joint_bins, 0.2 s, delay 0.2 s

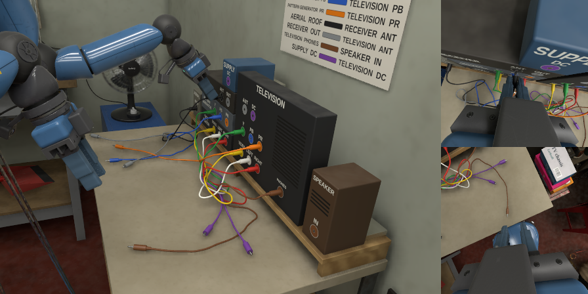R joints -50 -36 141 -23 -94 61, 257 -139 980, 41 -11 -91, -26 -96 0, 27. L joints 1 10 100 0 -75 0, 618 228 990, 58 1 -81, 2 -100 0, 11. Torso joints 785. Base. Camera 235 -730 1308, 36 83 -43, 92 -38 5

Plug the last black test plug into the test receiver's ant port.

131 129 127 129 128 125 72 128 134 119 128 131 128 1 128 128 128 128
